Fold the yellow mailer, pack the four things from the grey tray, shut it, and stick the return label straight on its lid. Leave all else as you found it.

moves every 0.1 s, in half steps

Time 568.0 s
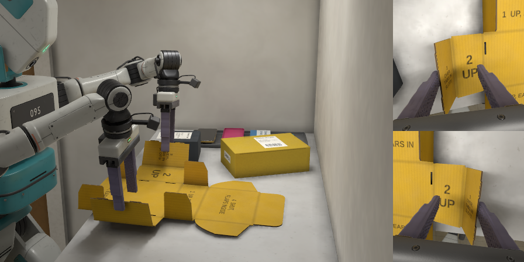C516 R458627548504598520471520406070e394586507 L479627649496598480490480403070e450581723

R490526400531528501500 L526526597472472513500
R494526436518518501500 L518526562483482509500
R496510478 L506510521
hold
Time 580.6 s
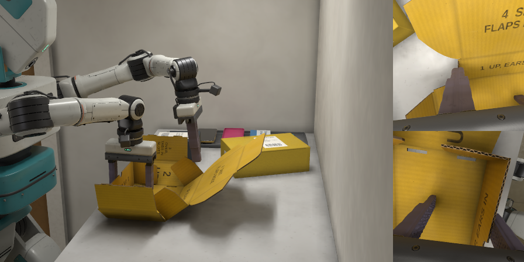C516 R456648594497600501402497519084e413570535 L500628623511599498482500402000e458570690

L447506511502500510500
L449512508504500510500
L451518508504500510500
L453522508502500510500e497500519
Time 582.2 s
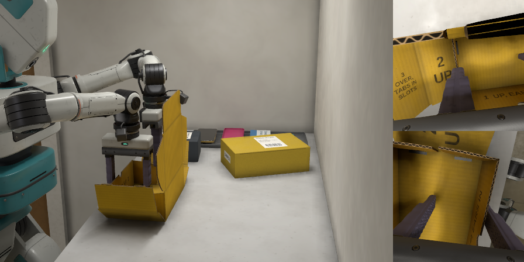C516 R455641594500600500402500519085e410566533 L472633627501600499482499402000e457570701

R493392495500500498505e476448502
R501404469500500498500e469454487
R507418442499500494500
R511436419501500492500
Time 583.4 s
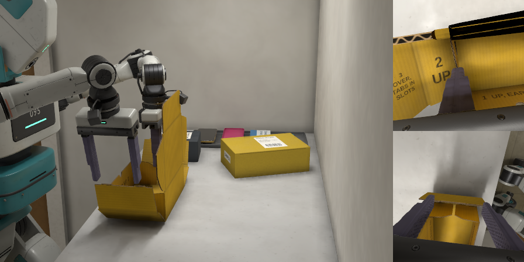C516 R455612547506598520403502523090e383567505 L472633626502600499482499402000e457570700

R498588486533510531500
R499602516530508534500
R501596528525508530500
R502558522515504518500
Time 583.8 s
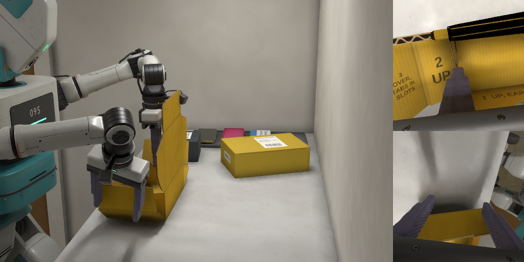C516 R454633545486588546408471527090e389580505 L472633626502600499482499402000e457570700

R501520508
hold
hold
hold
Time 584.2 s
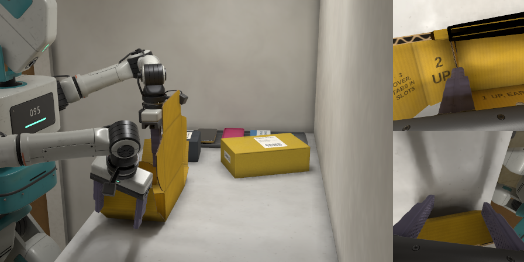C516 R454636546484586548409469526090e390582505 L472633626502600499482499402000e457570700

hold
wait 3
R507508515503504506500
R511514531506506511500
R511502541506504511500
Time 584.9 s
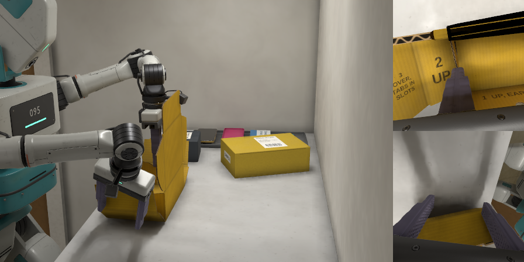C516 R455637548483585550410466527090e393583507 L472633626502600499482499402000e457570700

R509482543504506510500
R509474545501512508500
R510474547499518506500
R508476547501522504500e496478501
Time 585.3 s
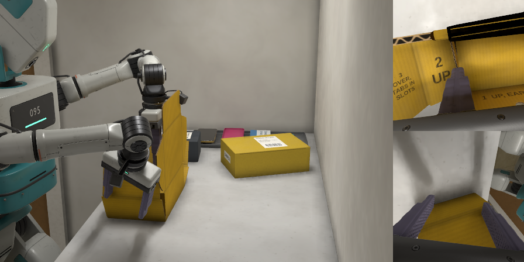C516 R457633559481583553416459534090e396581510 L472633626502600499482499402000e457570700

R510480549500522502500e489480498
R512486551497528496500
R514492550494538491500
R516498538492548485500
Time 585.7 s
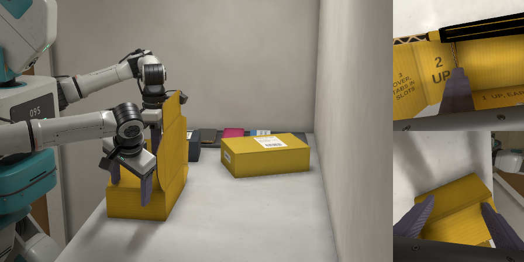C516 R459629569492584554423461549090e393577508 L472633626501600499482499402000e457570700

R519506527489554484500
R521514519480546479500
R520518513471532474500
R519518505458516478500
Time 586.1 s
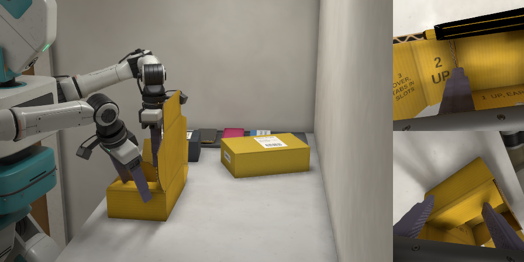C516 R463630574524589538441483579090e386569505 L472633626502600499482499402000e457570700

R515516495449504486500
R511508494465500494500
R505504495488500498500
hold
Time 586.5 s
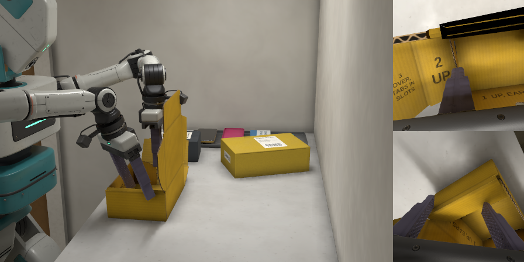C516 R465632574531594515442506581090e390562512 L472633626502600499482499402000e457570700

hold
hold
R507506495474484492500e510476523
R511508490453470483500e519458541
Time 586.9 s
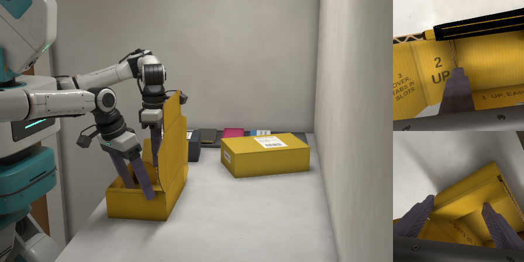C516 R466632573532594510439512578090e391560514 L472633626502600499482499402000e457570700

R507498493454472477500
R503488495466480475500
R500494502473482486500
R499506506479482497500
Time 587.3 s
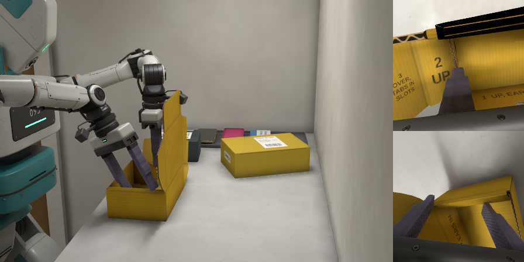C516 R466631573545589492432540561090e393553520 L472633626502600499482499402000e457570700

R498518502489482506500
R498524498495480509500
R499520496493478509500
R499522496485478510500
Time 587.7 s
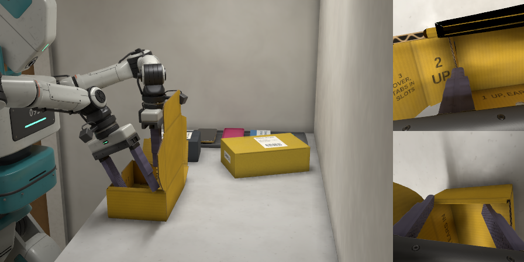C516 R466633573545589491423543547090e394553521 L472633626502600499482499402000e457570700

R501524496480480511500
R501524496480482511500
R501522496484484511500
R502518498489488508500
